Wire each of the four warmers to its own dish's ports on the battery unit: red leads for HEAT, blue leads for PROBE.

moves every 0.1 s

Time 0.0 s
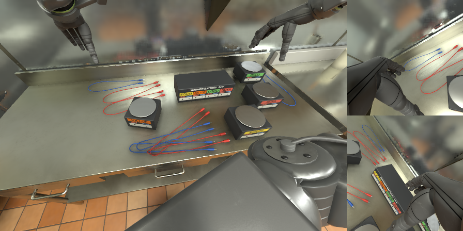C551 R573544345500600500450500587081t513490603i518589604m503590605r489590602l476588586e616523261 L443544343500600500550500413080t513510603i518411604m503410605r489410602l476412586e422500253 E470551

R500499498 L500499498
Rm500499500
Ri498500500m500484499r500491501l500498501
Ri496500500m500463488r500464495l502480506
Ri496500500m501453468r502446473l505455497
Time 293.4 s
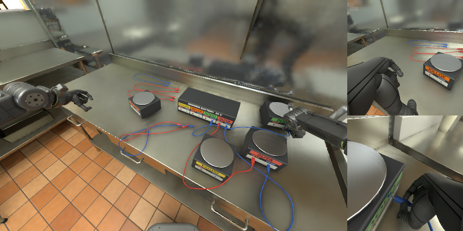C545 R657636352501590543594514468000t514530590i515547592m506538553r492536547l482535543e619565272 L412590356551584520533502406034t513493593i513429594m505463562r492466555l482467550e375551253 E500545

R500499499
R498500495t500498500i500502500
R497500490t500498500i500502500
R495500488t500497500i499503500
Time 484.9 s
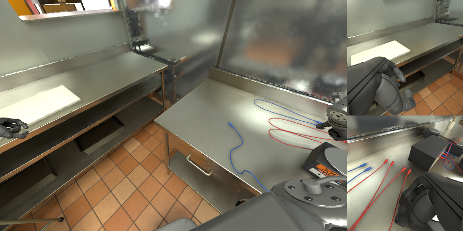C545 R660605328507590543590513459010t514524590i515555591m506536562r492534556l482533550e622528253 L375589318541584535563502422008t515475590i515446591m505464562r492466555l482467550e374549209 E480545

B508506500
B504503500
hold
hold
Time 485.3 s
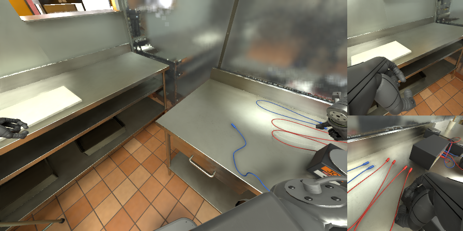C545 R660605328507590543590513459010t514524590i515555591m506536562r492534556l482533550e622528253 L375589318541584536563502422008t515475590i515446591m505464562r492466555l482467550e374549208 E480545

hold
hold
hold
hold
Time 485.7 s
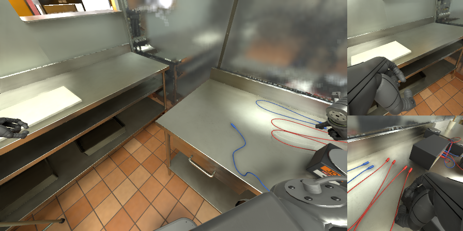C545 R660605328507590543590513459010t514524590i515555591m506536562r492534556l482533550e622528253 L374589318541584535563502422008t515475590i515446591m505464562r492466555l482467550e374548209 E480545

hold
hold
R485494506500495499500
R469488514500490499500
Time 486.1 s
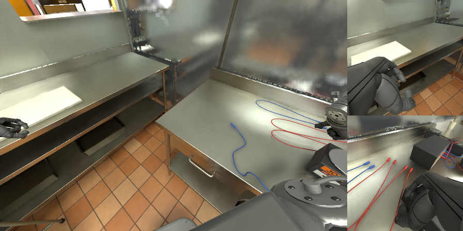C545 R658604329506590543591513461010t514524590i515555591m506536562r492534556l482533550e622528253 L374589318541584536563502422008t515475590i515446591m505464562r492466555l482467550e374549209 E480545

R449486523500483498500
R435488529500479498500
R426492533501476498500
R422496536501474498500
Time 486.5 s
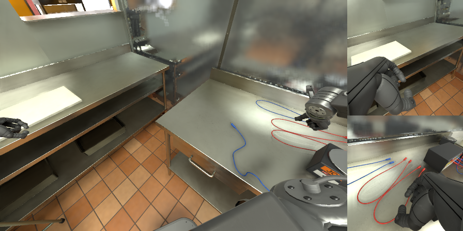C545 R641601337500590544597511479010t514524590i515555591m506536562r492534556l482533550e622528255 L374589318541584536563502422008t515475590i515446591m505464562r492466555l482467550e374548209 E480545

R420499537502473498500
R420502537502473498500
R422510536502474498500
R425521534502475498500
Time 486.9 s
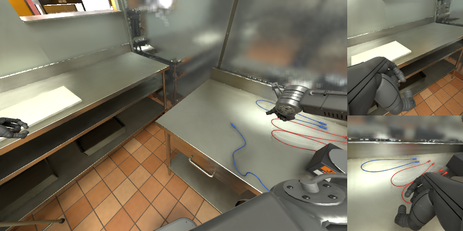C545 R613602351488590543599508511010t514524590i515555591m506536562r492534556l482533550e623534263 L374589318541584536563502422008t515475590i515446591m505464562r492466555l482467550e374548209 E480545

R431537531502477498500
R440552527502480499500
R455562519502485500500
R469565512502490500500
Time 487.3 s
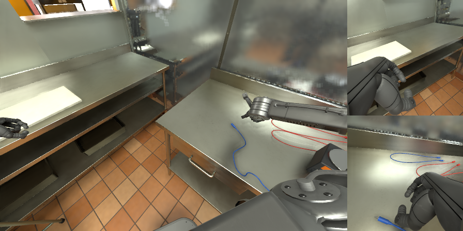C545 R595618360481589541595506531010t514524590i515555591m506536562r492534556l482533550e622549276 L374589318541584536563502422008t515475590i515446591m505464562r492466555l482467550e374549208 E480545

R483558505501494500500
R492547501
R497530499
hold
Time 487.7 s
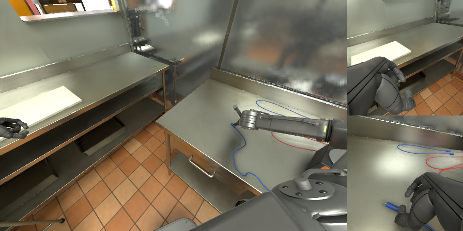C545 R591632361480589541594505535010t514524590i515555591m506536562r492534556l482533550e620558281 L374589318541584536563502422008t515475590i515446591m505464562r492466555l482467550e374549208 E480545

R500506498
hold
hold
hold
R498505504
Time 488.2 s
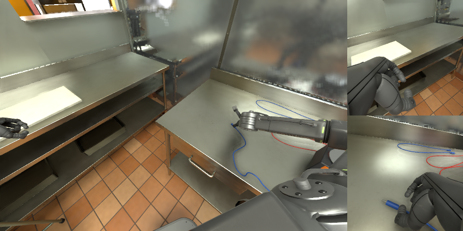C545 R591633361480589541594505535010t514524590i515555591m506536562r492534556l482533550e620559281 L374589318541584536563502422008t515475590i515446591m505464562r492466555l482467550e374549209 E480545

R496511508
R495517510
R496520508
R498519504
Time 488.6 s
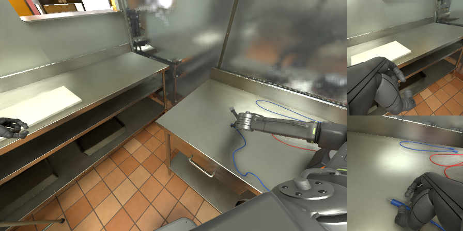C545 R590638363480589541594506535010t514524590i515555591m506536562r492534556l482533550e618564284 L374589318541584536563502422008t515475590i515446591m505464562r492466555l482467550e374549208 E480545

R499516501
R500511500
hold
R500502499
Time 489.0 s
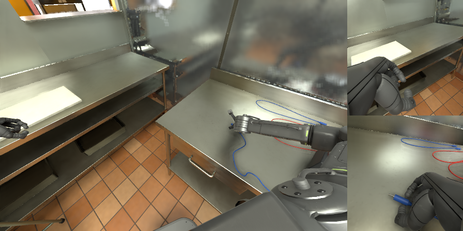C545 R590642364480589541594505535009t514524590i515555591m506536562r492534556l482533550e617567285 L374589318541584536563502422008t515475590i515446591m505464562r492466555l482467550e374549208 E480545

hold
hold
R500500499t500504500i500496500
hold
R500499499t500504500i500496501
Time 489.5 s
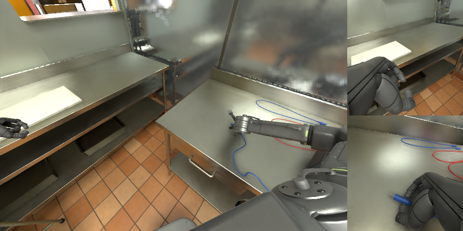C545 R590642364480589541594505535005t514527590i515552591m506536562r492534556l482533550e617567285 L374589318541584536563502422008t515475590i515446591m505464562r492466555l482467550e374549209 E480545

Ri500496501
Ri500496501
Rt500501500i500495500
Rt500498500i500499500
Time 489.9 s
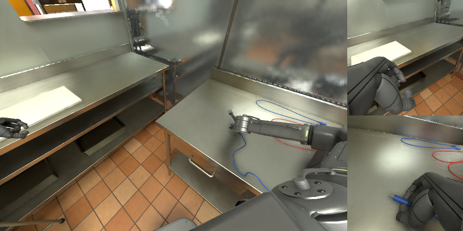C545 R590642364480589541594505535002t514528591i515548592m506536562r492534556l482533550e617567285 L374589318541584536563502422008t515475590i515446591m505464562r492466555l482467550e374549209 E480545

Rt501502498i501497498m500500499r500500499l500500499
Rt501506496i501495496m500500497r500500497l500500498
Ri501494496l501500498
Rt500503499i500498499m500500497l501500498
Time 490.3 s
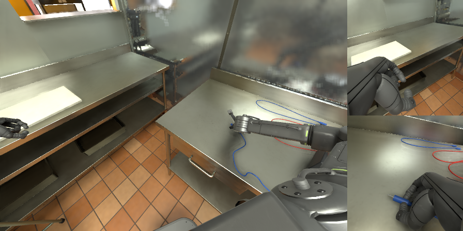C545 R590642364480589541594505535001t515529589i516547591m506537560r492534553l482533548e617567285 L374589318541584536563502422008t515475590i515446591m505464562r492466555l482467550e374549208 E480545

Ri500497500m500500497r500500498l501500498
R500498499r500500498l500500498
R500495499m500500497r500500498l500500498
R500490499t501504499i501496498r500500498
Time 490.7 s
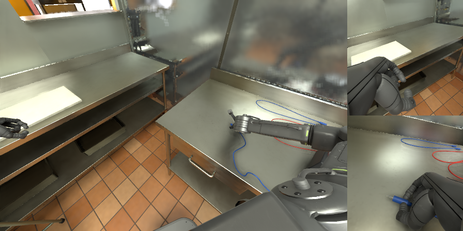C545 R590641364480589541594505535001t514528590i515548592m506537556r492534551l482533546e617566285 L374589318541584536563502422008t515475590i515446591m505464562r492466555l482467550e374549208 E480545

R501483499
R501477499
R501471499
R500473499
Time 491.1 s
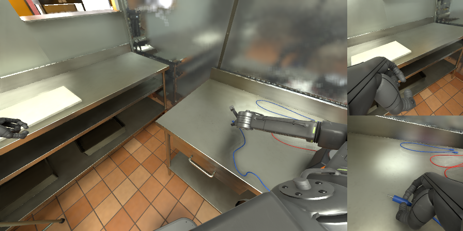C545 R590634364480589541594505535001t515529590i516547592m506537556r492534550l482533545e618563283 L374589318541584536563502422008t515475590i515446591m505464562r492466555l482467550e374549208 E480545

R500481499
R500490499
hold
hold
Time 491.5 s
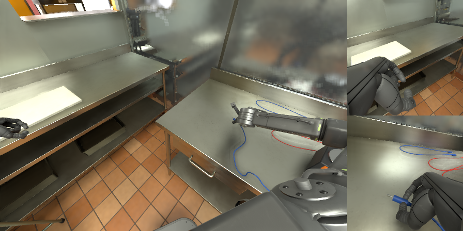C545 R590631364480589541594505535001t515529590i516547592m506537556r492534550l482533545e619561283 L374589318541584536563502422008t515475590i515446591m505464562r492466555l482467550e374549208 E480545

hold
R501480499
R504460500500501500500
R515438501501503498500
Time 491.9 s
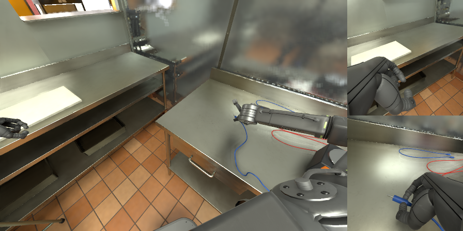C545 R590626364480589541594505535001t515529590i516547592m506537556r492534550l482533545e620558281 L374589318541584535563502422008t515475590i515446591m505464562r492466555l482467550e374549208 E480545

R526429503501505497500i500495498m500501499r499501499l500501499
R535435504501507495500t501505498i501495497
R538450505501508495500t500506498i501494497m500501498r500501498l500501499
R529470504t500507497i501493496l500501499
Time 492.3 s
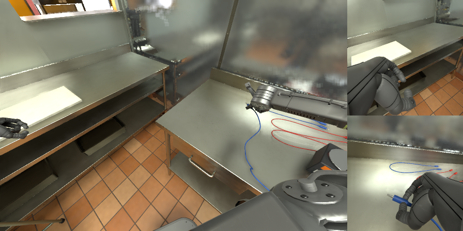C545 R601605366487589543596500527001t515529590i515547592m506538554r492535549l482534544e622549277 L374589318541584536563502422008t515475590i515446591m505464562r492466555l482467550e374549209 E480545

R517485502t500506498i501494497l500501499
Rt501504499i501496498r500501499
hold
Rm500500501r499501500
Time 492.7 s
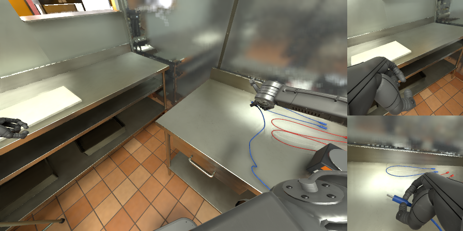C545 R604603366489589543597499526001t515529591i516547592m506538554r492536548l482535543e622548276 L374589318541584535563502422008t515475590i515446591m505464562r492466555l482467550e374549209 E480545

hold
hold
B501498494
B502495484
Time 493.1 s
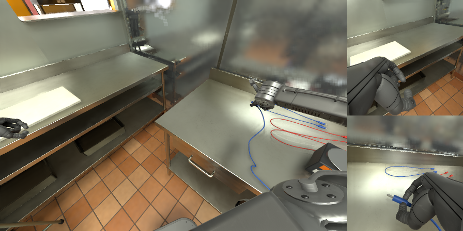C545 R604602366489589544597499526001t515529591i516547592m506538554r491536548l482535543e622548277 L375589318541584536563502422008t515475590i515446591m505464562r492466555l482467550e374549208 E480545

B503491472
B504487461
B504483450
B505480442
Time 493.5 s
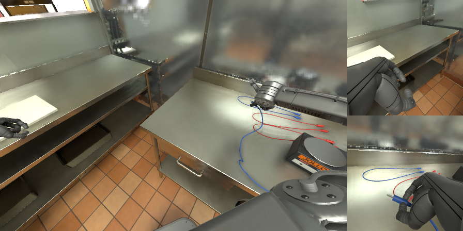C545 R604602366489589544597499526001t515529591i516547592m506538554r491536548l482535543e620548278 L375589318541584535563502422008t515475590i515446591m505464562r492466555l482467550e374548205 E480545

B506478434
B507476428
R501499499 B507475423
B507474421
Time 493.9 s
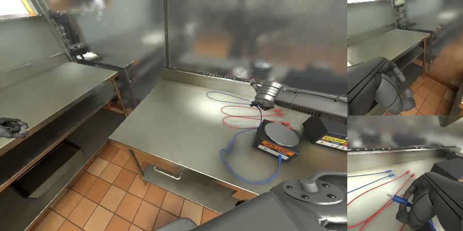C545 R604602366489589543597499526001t515529591i516547592m506538554r491536548l482535543e619548278 L375589318541584535563502422008t515475590i515446591m505464562r492466555l482467550e374549203 E480545

B506473420
B506474422
B506475425
B506476429
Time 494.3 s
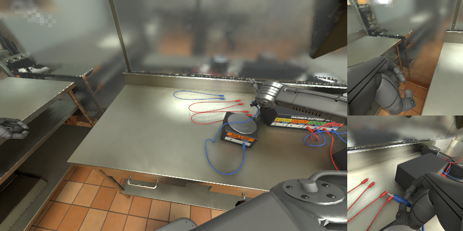C545 R604603366489589544597500526001t515528591i516547592m506538554r491536548l482535543e622548275 L374589318541584535563502422008t515475590i515446591m505464562r492466555l482467550e374549208 E480545

B506478435
B506482444
B505485453
B503488463
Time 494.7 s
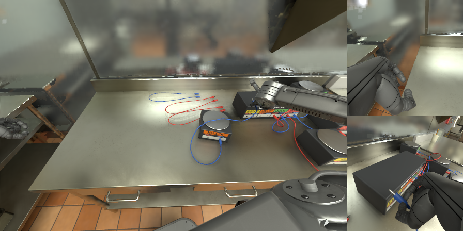C545 R604603366489589543597500526001t515528591i516547592m506538554r491536548l482535543e620548276 L374589318541584535563502422008t515475590i515446591m505464562r492466555l482467550e373548206 E480545

B502491474
B501495486
hold
hold
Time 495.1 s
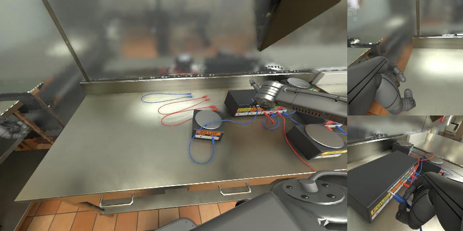C545 R604603366489589544597500526001t515529591i516547592m506538554r491536548l482535543e621548275 L374589318541584536563502422008t515475590i515446591m505464562r492466555l482467550e374549208 E480545

hold
hold
hold
hold
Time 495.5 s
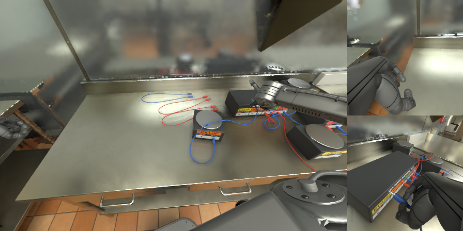C545 R604602366489589544597499526001t515529591i516547592m506538554r491536548l482535543e622548276 L374589318541584536563502422008t515475590i515446591m505464562r492466555l482467550e374549209 E480545

R514496501500503498500
R529494504501506496500
R548496507501510494500
R561503510501512492500
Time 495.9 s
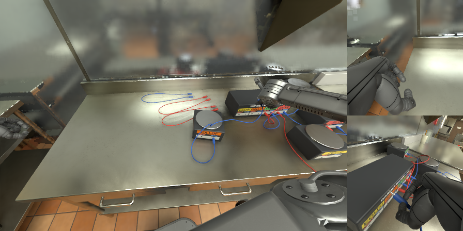C545 R614601368495589544598495519001t515529591i516547592m506538554r491536548l482535543e622547275 L374589318541584536563502422008t515475590i515446591m505464562r492466555l482467550e374549209 E480545

R566516511501513492500t500505497r500500501l500499501
R564531510501513492500t500506497
R548549507501510493500t500507496i501495497m500500499r500500499l501500500
R530561503i501494497l500501499
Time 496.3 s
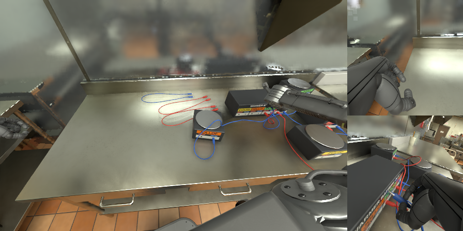C545 R631609371507589545599489508001t515529591i516547592m506538554r491536549l482534544e621552278 L374589318541584536563502422008t515475590i515446591m505464562r492466555l482467550e374549209 E480545

R514565500500503497500t501508496i501493496
R505562498t501509496i501492496m500500499
R501552498
R500540498
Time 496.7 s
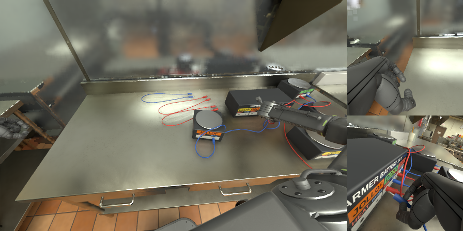C545 R635629371510589544599486505001t515529590i515547592m506538553r491536547l481535543e619561283 L374589318541584536563502422008t515475590i515446591m505464562r492466555l482467550e374549208 E480545

R500525498t501509495
Rt501507496i502493496
Rt500505498i501496498
Rt500504498l501500500
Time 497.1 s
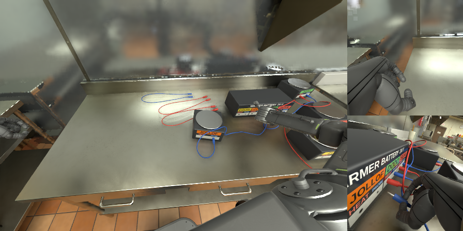C545 R635635371510589544599486505001t515529590i516547592m506538553r491536547l481535543e618565284 L374589318541584536563502422008t515475590i515446591m505464562r492466555l482467550e374549208 E480545

Rm500500501r500500501
Rl501499501
R500499500
R499499502496500500500
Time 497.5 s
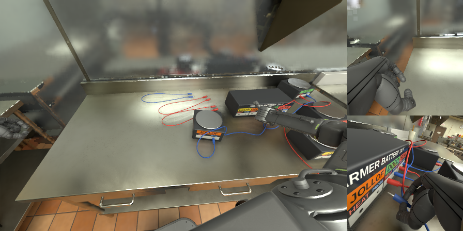C545 R635635371510589544599486505001t515529591i516547592m506538554r491536548l482534544e618565284 L374589318541584536563502422008t515475590i515446591m505464562r492466555l482467550e374549208 E480545

R499499504492500500500
R498498505489500499500
R498499506487500499500
R498498507487500499500
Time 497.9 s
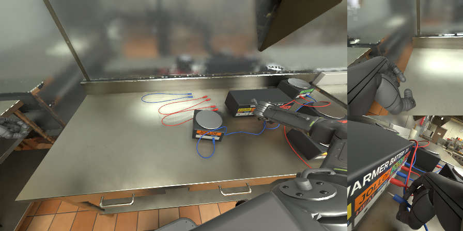C545 R634635373511593535599486507001t515529591i516547592m506538554r491536548l482534544e616568286 L374589318541584536563502422008t515475590i515446591m505464562r492466555l482467550e374549208 E480545

R498499506487499499500
R499499504491499499500
hold
R499499500
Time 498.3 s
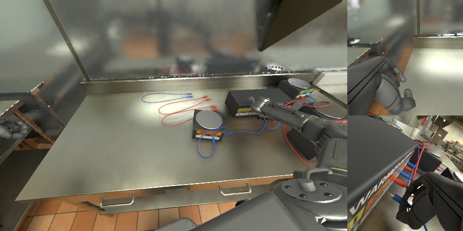C545 R634635374511596524599486509001t515529591i516547592m506538554r491536548l482534544e614571289 L374589318541584536563502422008t515475590i515446591m505464562r492466555l482467550e374549208 E480545

hold
hold
R500499501m500499501
R501499503t501506497i501495497
R501499505m500500499r500500499l500501499
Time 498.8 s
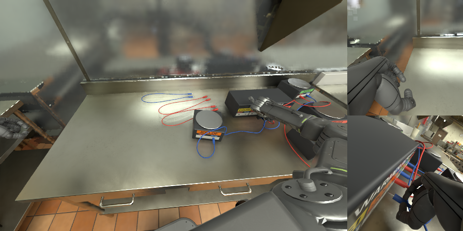C545 R634635375511596524599486509000t515529590i516547592m506537555r491536548l482534544e613571290 L374589318541584536563502422008t515475590i515446591m505464562r492466555l482467550e374549208 E480545

R500499505
hold
hold
hold
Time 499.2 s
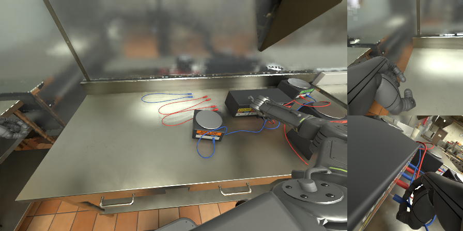C545 R634635376511596524599486509001t515529590i516547592m506538553r491536548l482535543e612572291 L374589318541584536563502422008t515475590i515446591m505464562r492466555l482467550e374549208 E480545

hold
R500499502t502508496i501492496
R500499503t502510495i501491495
R500499504t502513493i502488493
R499499504t503515491i503487491
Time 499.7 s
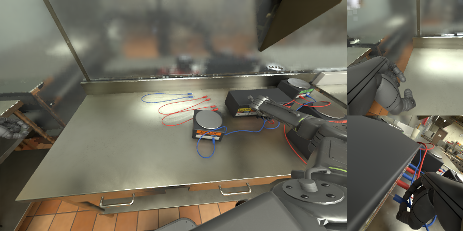C545 R634635377511596524599486509001t514529590i515547592m506538553r491536548l482535543e612573292 L374589318541584536563502422008t515475590i515446591m505464562r492466555l482467550e374549209 E480545

R499499505t503517490i503485490r500501499
R499499505t504519488i504483487
R499500504t504520487i504481486
Rt505521486i505480485
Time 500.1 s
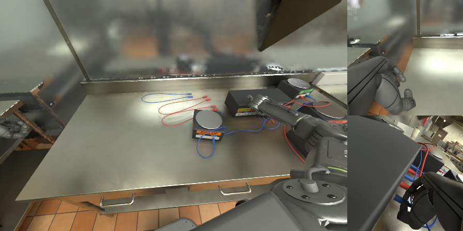C545 R634635378511596524599486509000t513530590i516547592m506538553r491536547l482535543e611573293 L374589318541584536563502422008t515475590i515446591m505464562r492466555l482467550e374549209 E480545

hold
hold
R500499500t504518488i504483487
R501499499t502508496i502492496
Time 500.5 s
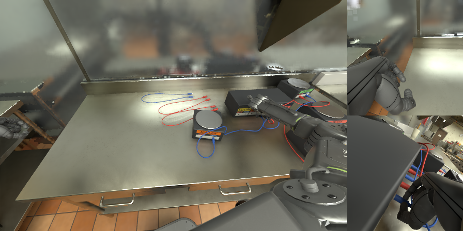C545 R634635378511596524599486509000t514530590i515547592m506538553r491536547l482535543e611574293 L374589318541584536563502422008t515475590i515446591m505464562r492466555l482467550e374548209 E480545

Rt500499500i500500501
R500499498i500501500
R500499495t500498500i499502500
R500499491t500498500i499503499
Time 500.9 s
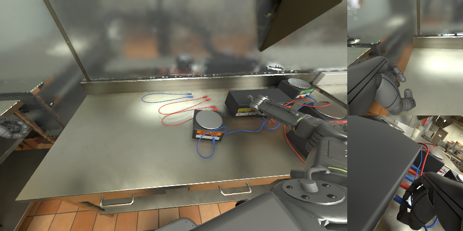C545 R634635377511596524599486509002t513528590i516549593m506538553r491536547l482535543e611573292 L374589318541584535563502422008t515475590i515446591m505464562r492466555l482467550e374549208 E480545

R501500488506501500500t500497500i499503500
R500501488511501501500i499504500m500500501r500499501l500499501
R499502491511500501500t501500500i500502500m500499505r500500503l500500502
R499501494507500501500i500501499m500498506r500499504l500498504
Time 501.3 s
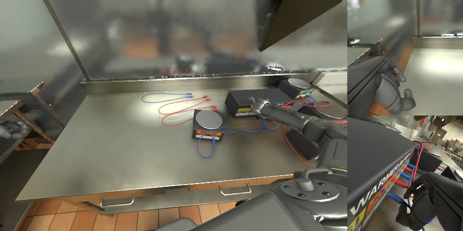C545 R634635375511594532599486507006t513526590i515552593m506537555r491536548l481535544e614570288 L374589318541584536563502422008t515475590i515446591m505464562r492466555l482467550e374549208 E480545

R500500497m499499506r500497504l500499502
Rm499500505r500498505l501499504
R500499499l501499503
Rl501499503
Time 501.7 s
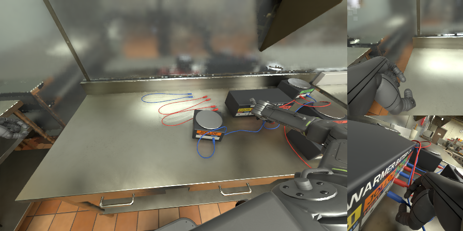C545 R634636374511593534599486507005t514527590i515553592m505536561r492534554l482533548e615569287 L374589318541584535563502422008t515475590i515446591m505464562r492466555l482467550e374549208 E480545

Rt500502500i500497500r500500502l500500502
R500501498t500504500i500495500l500500501
R500502498
Rt500503500i501495500
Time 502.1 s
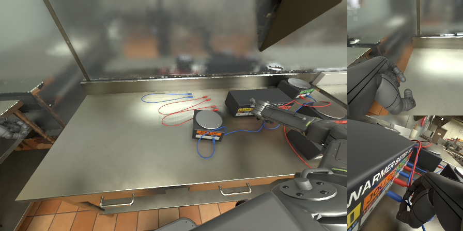C545 R634636374511593534599486507000t514530590i515549592m505536562r492534556l482533550e615570287 L374589318541584536563502422008t515475590i515446591m505464562r492466555l482467550e374549208 E480545

R500501499t500503500i501495500
Ri501495500
Rt500500499i500498498
Rt501506497i501493496m500500499r500500498l500500499
